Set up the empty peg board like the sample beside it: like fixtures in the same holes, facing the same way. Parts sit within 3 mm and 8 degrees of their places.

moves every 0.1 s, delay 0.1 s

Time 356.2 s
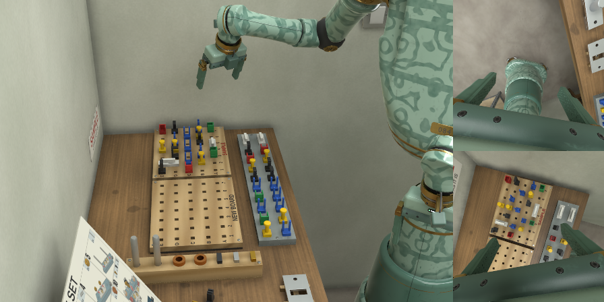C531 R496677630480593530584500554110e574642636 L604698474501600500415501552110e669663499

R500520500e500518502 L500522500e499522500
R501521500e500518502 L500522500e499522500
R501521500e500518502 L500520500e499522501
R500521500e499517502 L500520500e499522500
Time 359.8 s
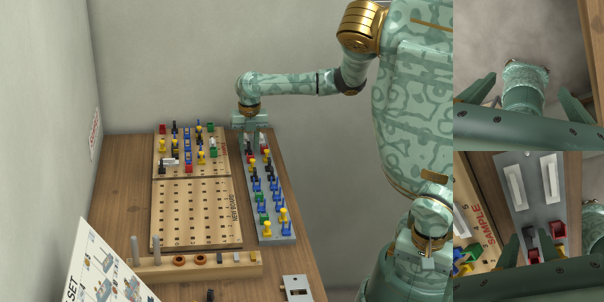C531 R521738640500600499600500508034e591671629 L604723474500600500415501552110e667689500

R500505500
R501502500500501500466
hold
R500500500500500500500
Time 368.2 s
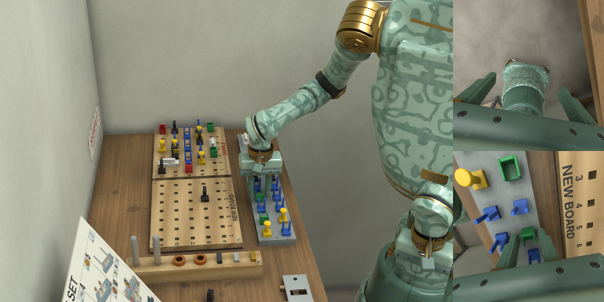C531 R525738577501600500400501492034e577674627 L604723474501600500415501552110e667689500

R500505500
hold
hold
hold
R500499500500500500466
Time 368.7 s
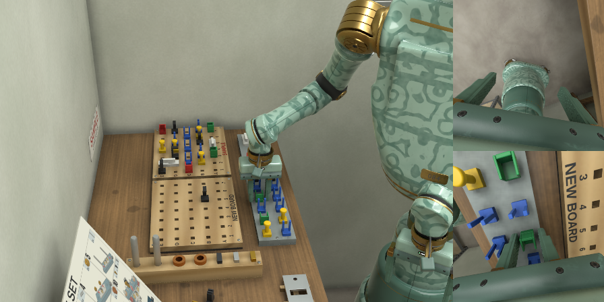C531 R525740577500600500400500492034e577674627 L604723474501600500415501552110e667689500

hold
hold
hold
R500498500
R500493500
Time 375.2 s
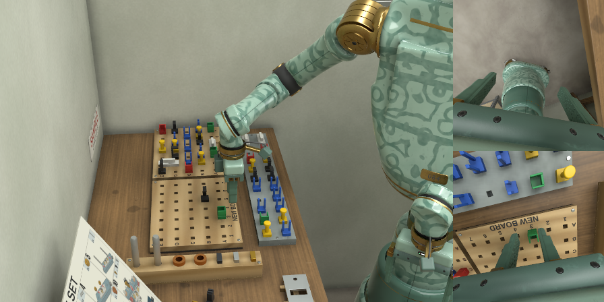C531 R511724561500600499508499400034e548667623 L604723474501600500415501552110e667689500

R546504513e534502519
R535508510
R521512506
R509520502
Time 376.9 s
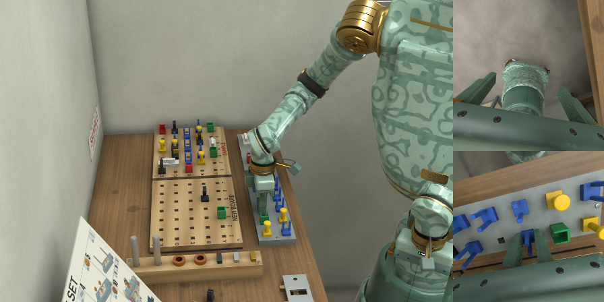C531 R526740565501600500507500400021e564672626 L604723474501600500415501552110e668689500

R500498501
R500493500
R500486500
R500477500
R498471500e492492506
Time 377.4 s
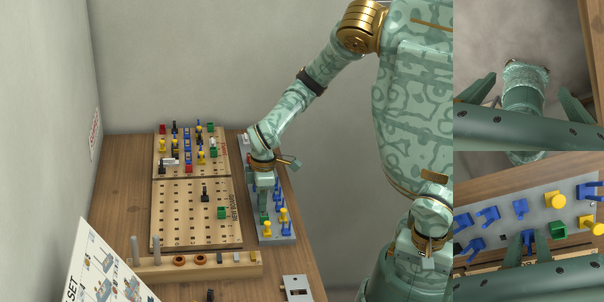C531 R526734565501600500507500400021e563670627 L604723474501600500415501552110e668689500

R494470497
R487473494
R474480489
R462487485
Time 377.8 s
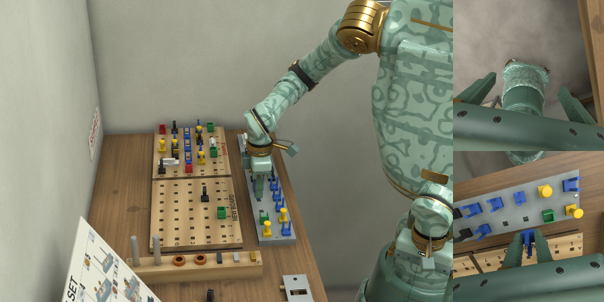C531 R521723562501600500507500400021e554667627 L604723474500600500415501552110e668689500

R453493481e465500476
R448498478e467503469
R445500477e468503465
R446500478e471501464
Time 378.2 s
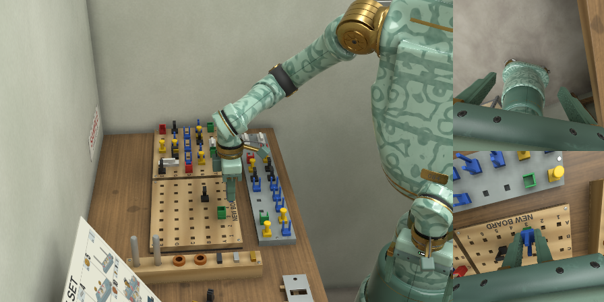C531 R499722554502600500507500400021e539667614 L604723474500600499415501552110e668689500

R452502480e477502465
R459506483e483503466
R471513488
R483519492
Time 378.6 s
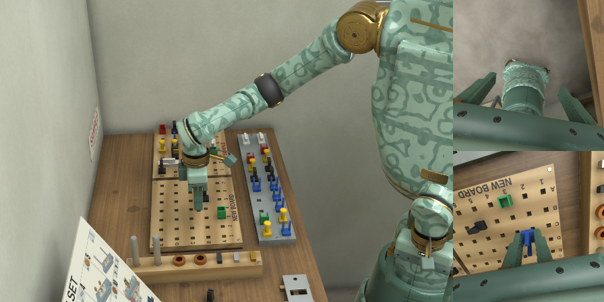C531 R482724547502600500507499400021e531668600 L604723474500600500415501552110e668689500

R493523497
R499523499
R501517500
R501510500
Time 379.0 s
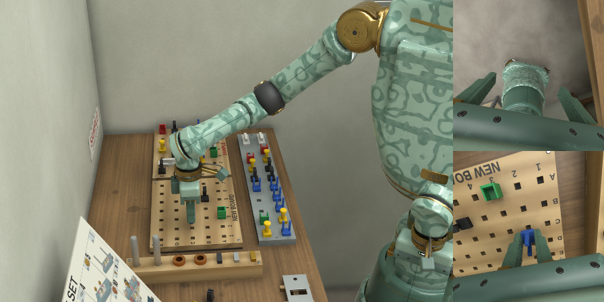C531 R480733546501600499507499400021e532670596 L604723474501600500415501552110e668689500

R501505500
hold
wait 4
R501500500
R501501500
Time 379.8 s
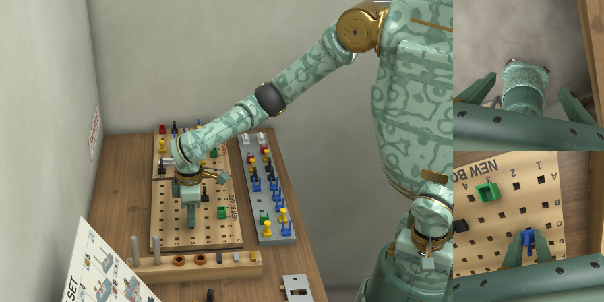C531 R480734546501600499507499400021e532671596 L604723474501600500415501552110e668689500

R501503500
R501503501
R501503501
R501503501
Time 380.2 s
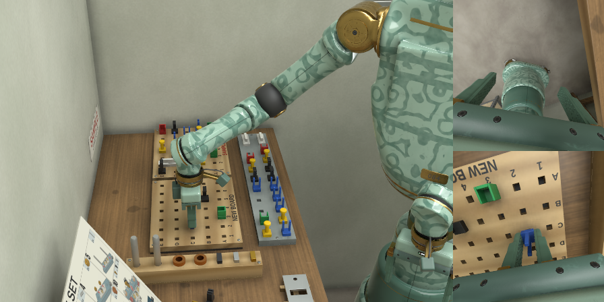C531 R481735546501600499507499400021e532671596 L604723474501600500415501552110e668689500

R501504500
R501506500
R500506500
R500505500
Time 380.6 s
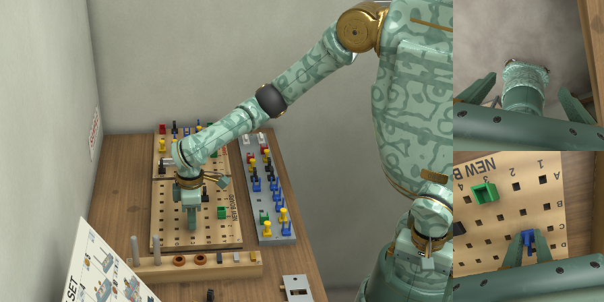C531 R481738546501600499507499400021e533671595 L604723474501600500415501552110e668689500

R500504500
R500503500
hold
hold
R500501500500499500510
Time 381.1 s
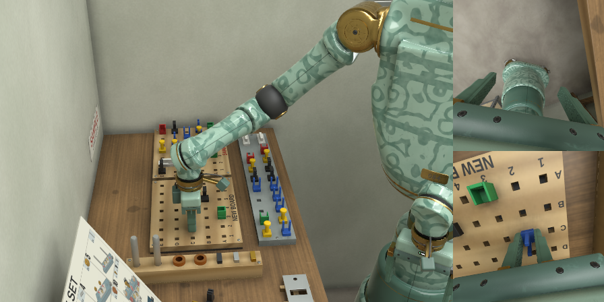C531 R481739546501600499507499400021e533672595 L604723474500600500415501552110e668689500

R500501500500499500506
hold
hold
R501497500
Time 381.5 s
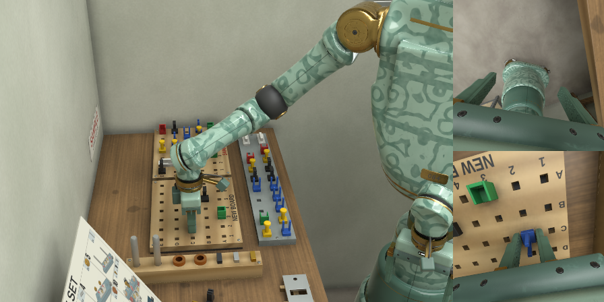C531 R480739546501600499508499400027e533672594 L604723474501600500415501552110e668689500

R501490500
R500481500
R499471500e497495508
R501467500500500500507
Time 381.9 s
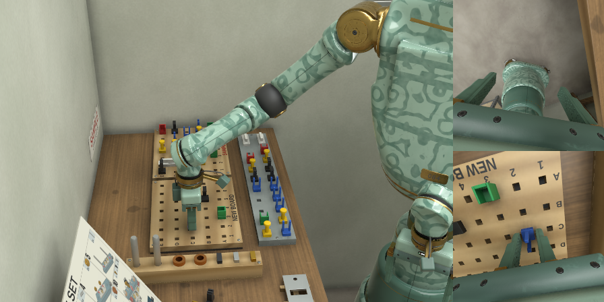C531 R480734546501600499508499400027e532670597 L604723474501600500415501552110e667689500

R507475499
R514484499500500500500
R527493497
R539498495
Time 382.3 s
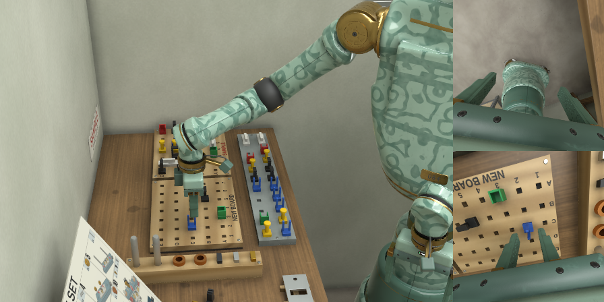C531 R484724545500600499508499400034e532669602 L604723474501600500415501552110e667689500

R550500494e518507516
R556500494e520508515
R558500493e519507513
R557501493e517506511
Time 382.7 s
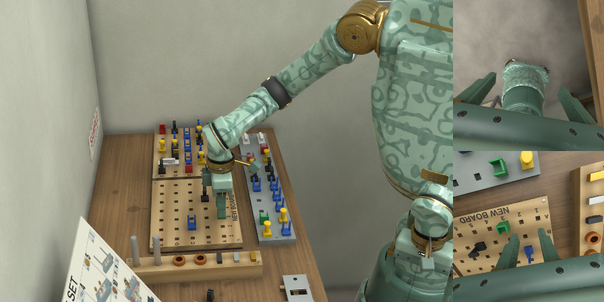C531 R505724543500600499508499400034e540671608 L604723474501600500415501552110e668689500

R551502494e515507507
R544505495e515508504
R531508496
R519512497
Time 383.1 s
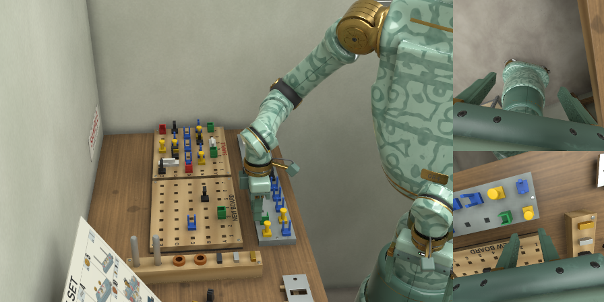C531 R525725540500600499508499400034e546674610 L604723474501600500415501552110e667689500

R509519499
R503524500
R501524500
R500520500e510507497
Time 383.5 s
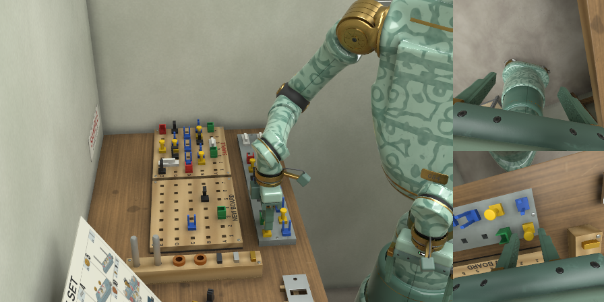C531 R528734540501600500508500400034e550677610 L604723474501600500415501552110e668689500

R500514500
R500509500
R500504500
hold
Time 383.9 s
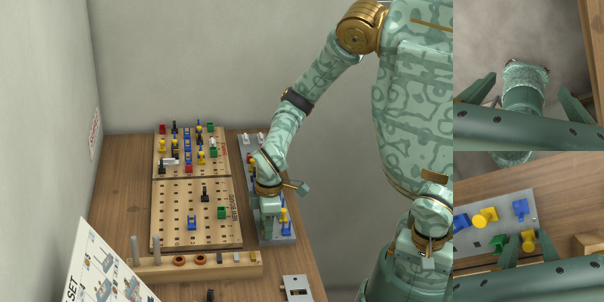C531 R529739540501600500508499400034e552679609 L604723474501600500415501552110e668689500

hold
R500499500500500500466
hold
hold
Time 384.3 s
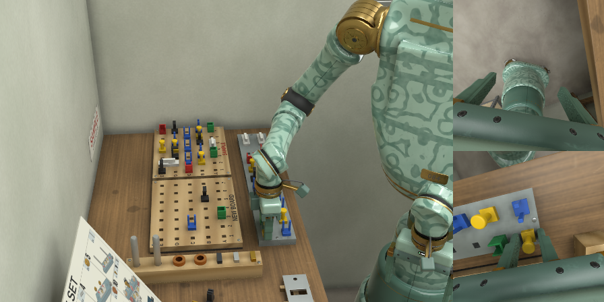C531 R529739540501600500508499400021e552679609 L604723474501600500415501552110e668689500

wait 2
R500496500
R500490500
R500482500
R500474500
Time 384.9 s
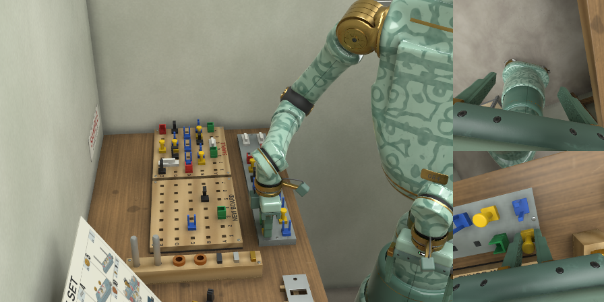C531 R528737540501600499508499400021e551678609 L604723474501600500415501552110e667689500

R496470501e489492503
R490471502e486491502
R479476504e483489502
R466483506e481488500
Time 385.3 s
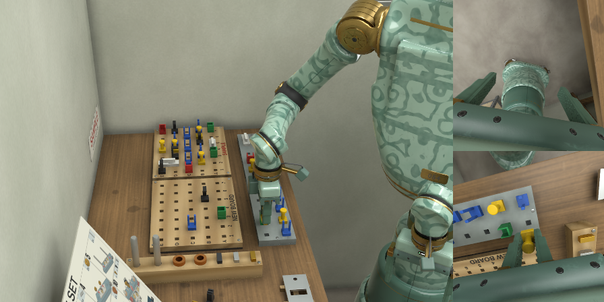C531 R525725540501600499508499400021e545674611 L604723474501600500415501552110e668689500

R453491508e482489498
R445496510e484492494
R444500510
R450504509
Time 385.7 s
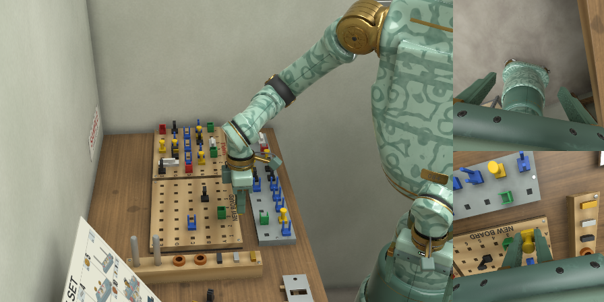C531 R505721544502600499508499400021e537670608 L604723474500600500415501552110e668689500

R461510507
R474516505
R487521502
R496523501e509511492
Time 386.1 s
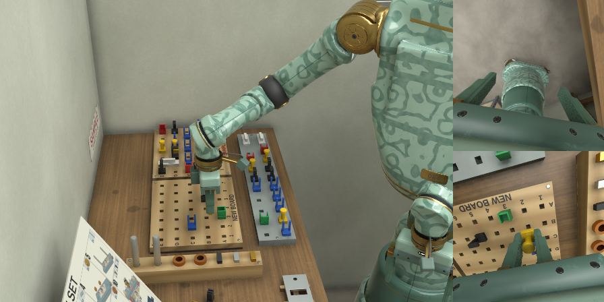C531 R491726547502600499508499400021e535670604 L604723474500600500415501552110e668689500

R500520500
R501513500
R501507500
hold
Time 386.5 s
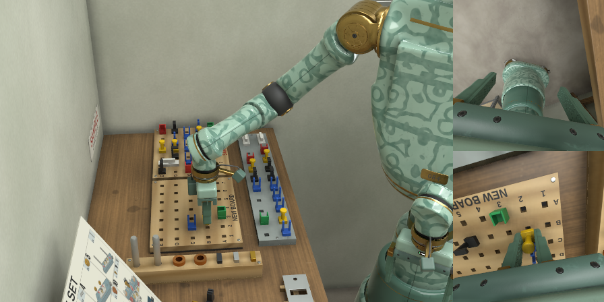C531 R490733547501600499508499400021e538673602 L604723474501600500415501552110e668689500

hold
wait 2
R500500500
R500501500
R501502500500500501500
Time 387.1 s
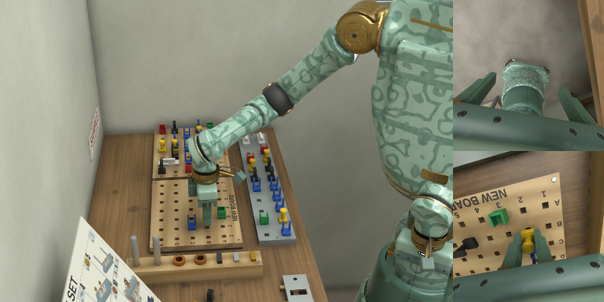C531 R490734547501600499508499400021e538673601 L604723474501600500415501552110e667689500

R501503501
R501503501
R501503500
R501503500
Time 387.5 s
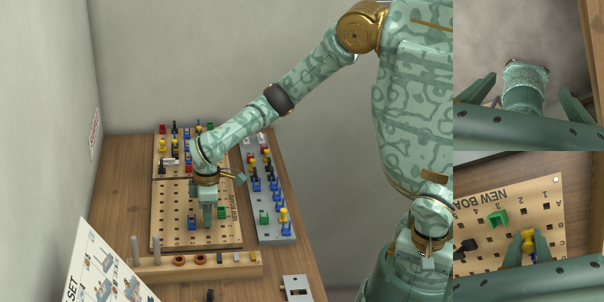C531 R491735547500600499508499400021e538674602 L604723474501600500415501552110e667689500

R501504500
R501505500
R500505500
R500505500
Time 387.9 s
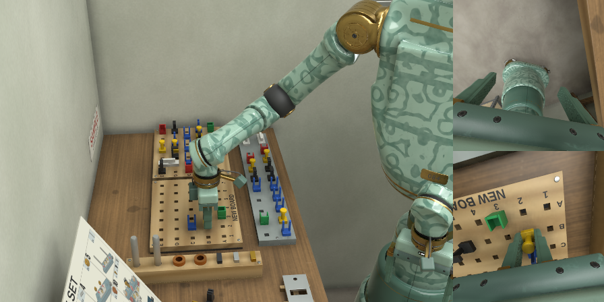C531 R490737547500600499508499400021e539674601 L604723474501600500415501552110e667689500

R500504500
R500503500
hold
hold
R500501500500500500510
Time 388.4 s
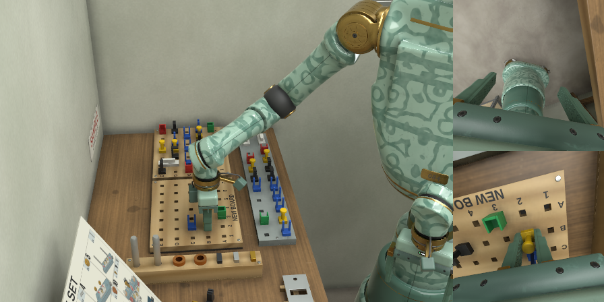C531 R490739547500600499508499400021e539674601 L604723474500600500415501552110e668689500

R500501500500500500506
hold
hold
R501498500
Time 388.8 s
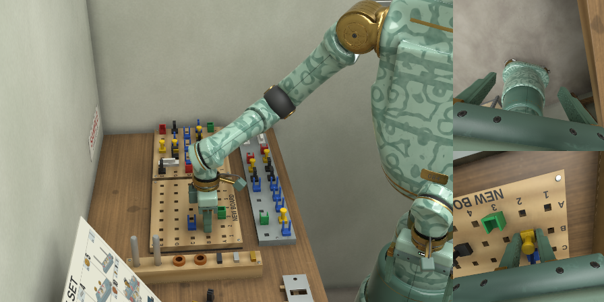C531 R490739547500600499508499400027e539674600 L604723474501600500415501552110e668689500

R500490500
R500481501
R500471501
R502467500500500499507e493491507
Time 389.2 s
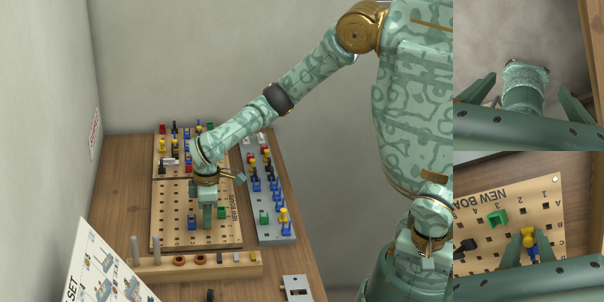C531 R490732547500600499508499400027e537672603 L604723474501600500415501552110e667689500

R506473499
R515484498
R528493497
R541498495e514504513
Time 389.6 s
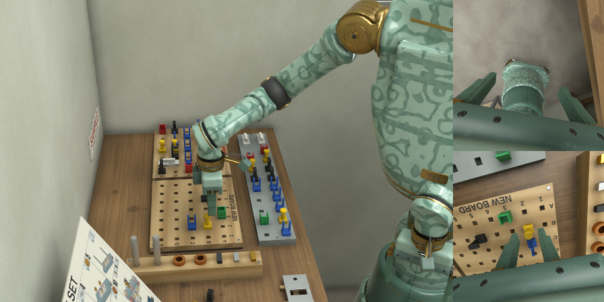C531 R496724546500600499508499400034e537670607 L604723474501600500415501552110e668689500

R552500494e519507513
R558500494e520507512
R560500493e519507510
R559501493e518508507
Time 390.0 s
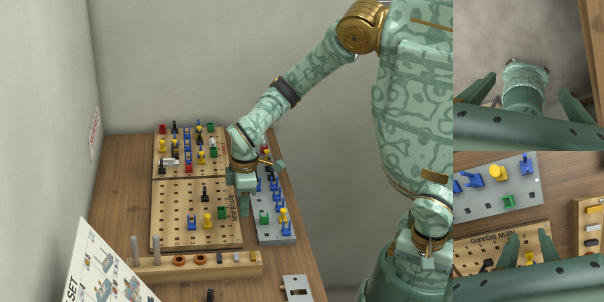C531 R519724543500600499508499400034e545673612 L604723474501600500415501552110e668689500

R555502494e518509504
R546504495e518509502
R532507496
R520512497
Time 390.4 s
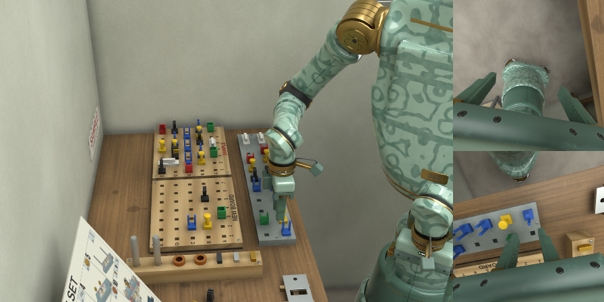C531 R539726541500600500508500400034e552677613 L604723474500600500415501552110e668689500

R509519499
R503525500
R500524500
R500520500e509505499
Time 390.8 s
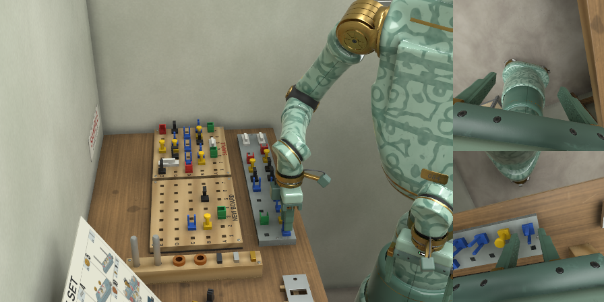C531 R541735541501600500508500400034e556679612 L604723474501600500415501552110e668689500

R500514500
R500509501
hold
R501501500
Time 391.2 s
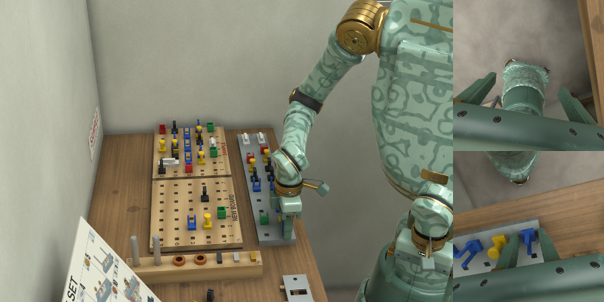C531 R541739541501600500508500400034e558680612 L604723474501600500415501552110e667689500

hold
hold
R500499500500500500466
hold
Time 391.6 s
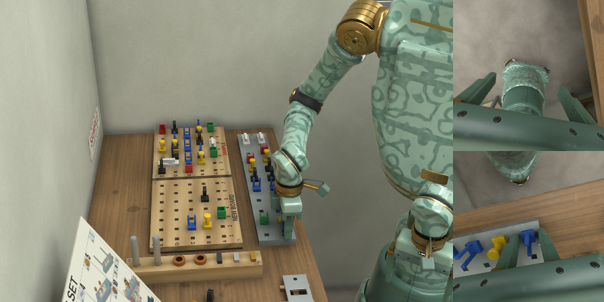C531 R541739541501600500508500400026e558680612 L604723474501600500415501552110e667689500

hold
hold
R500498500
R500493500
R500487500
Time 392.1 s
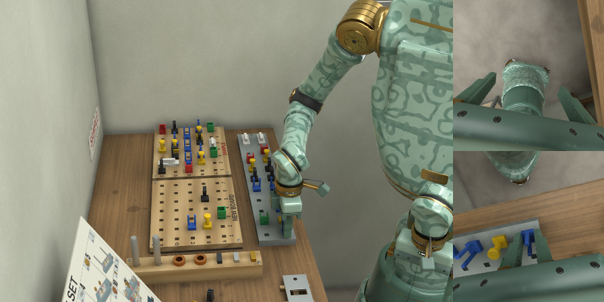C531 R541739541501600500508500400021e558680612 L604723474501600500415501552110e667689500

R500478501
R499471501500502500500e493496502
R494470502500505500500e491495501
R488473504500510500500e488494501
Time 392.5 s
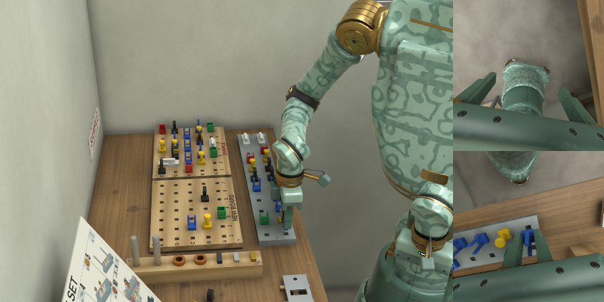C531 R541729541501600499506499400021e555678613 L604723474500600500415501552110e667689500

R477480507500520500500e488493502
R467487510501529500500e490494502
R458494513501537500500e491494501
R453498514500541500500e492496500
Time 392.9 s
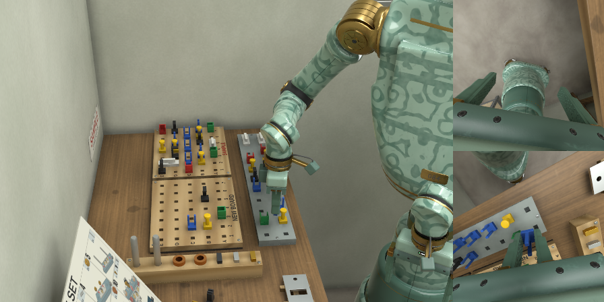C531 R530721544501600500473500404021e550675614 L604723474500600500415501552110e668689500

R452499515500542501500e492497498
R451500516501543501500e491498495
R452500515501543501500e489498492
R452500515500542501500e488498490
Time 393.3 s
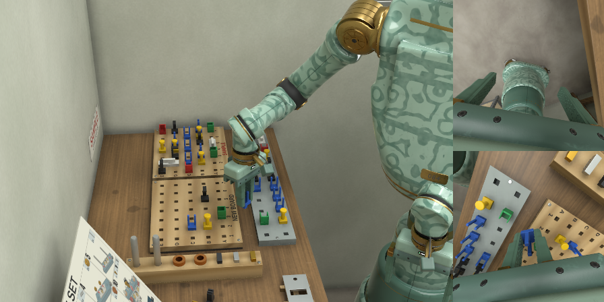C531 R509721551501600500422501437021e546674612 L604723474500600500415501552110e668689500

R456503513500538501500e489499489
R463507511500532501500e491501488
R475512508500522501500e496504489
R485517505500514501500
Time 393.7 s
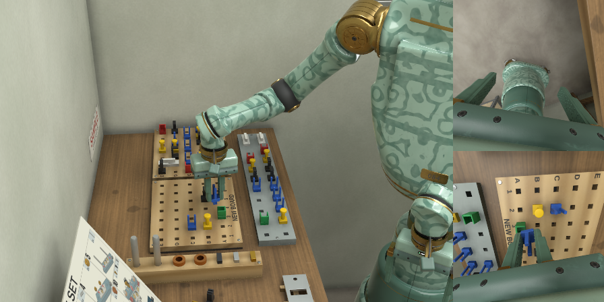C531 R492723556501600499401501484021e543674607 L604723474501600499415501552110e668689500

R494522502
R498522500
R500517500
R501510500500500500500
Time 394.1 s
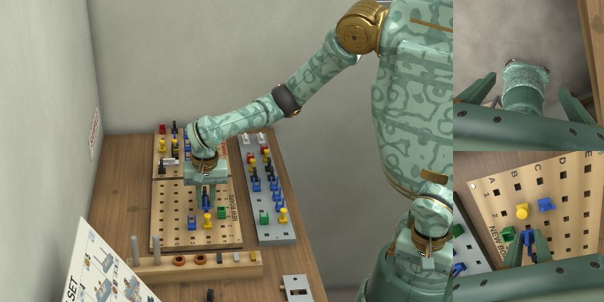C531 R489732557501600499400501492021e544676604 L604723474501600500415501552110e667689500

hold
hold
hold
hold
R500500500
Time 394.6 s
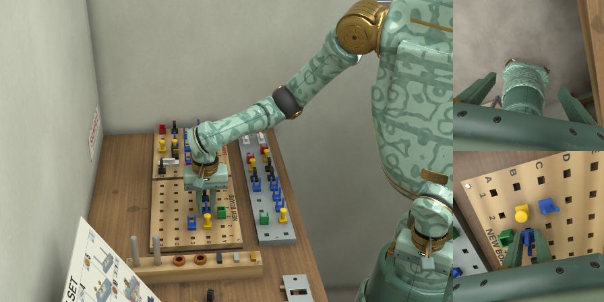C531 R490734557501600499400501492021e544677604 L604723474501600500415501552110e667689500

R500501500
R501502500
R501503500
R501503501
R500503500
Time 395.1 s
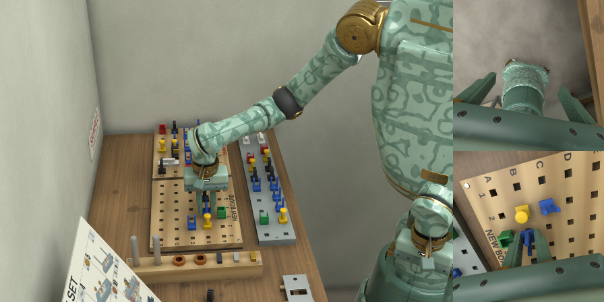C531 R490735557501600500400501492021e545677604 L604723474501600500415501552110e667689500

R500503500
R501504500
R501505501
R500505500
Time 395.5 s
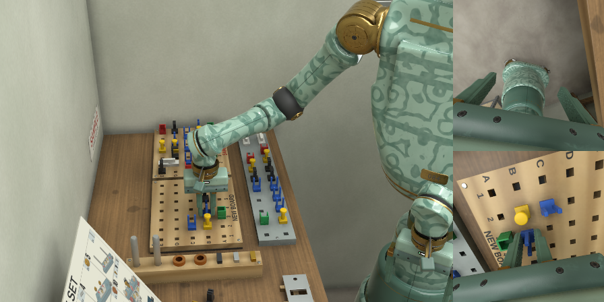C531 R490737557501600500400501492021e545677604 L604723474501600500415501552110e667689500

R500505500
R500504500
R500503500
hold
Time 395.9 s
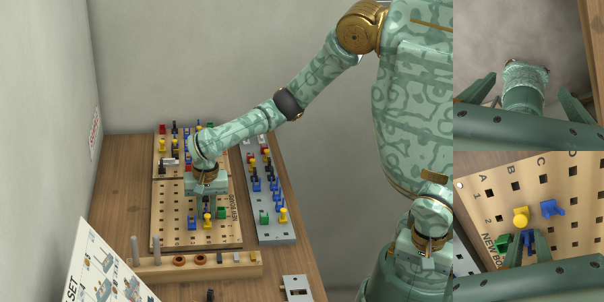C531 R490739557501600499400501492021e545678603 L604723474501600500415501552110e667689500

hold
R500501500500500500510
R500501500500500500506
hold
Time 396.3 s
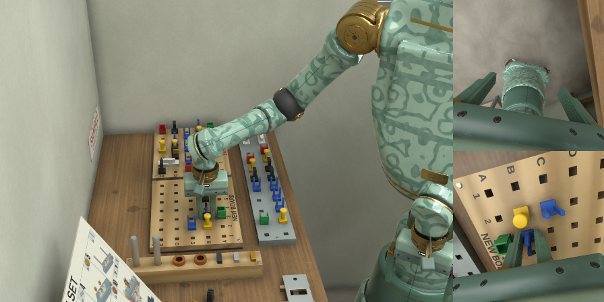C531 R490739557501600499400501492031e545678603 L604723474500600500415501552110e667689500

hold
hold
R501494500
R501486500
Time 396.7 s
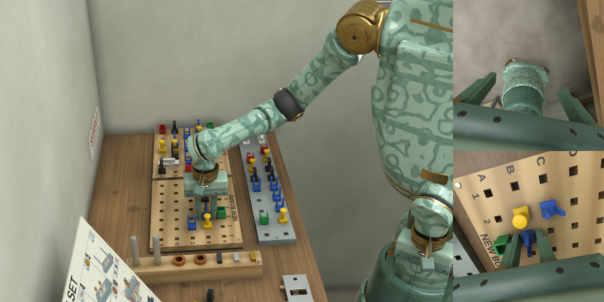C531 R490739557501600499400501492027e545678603 L604723474501600500415501552110e667689500

R500476500e497496504
R500468500500500500507e495494505
R504469500e496494507
R510479500
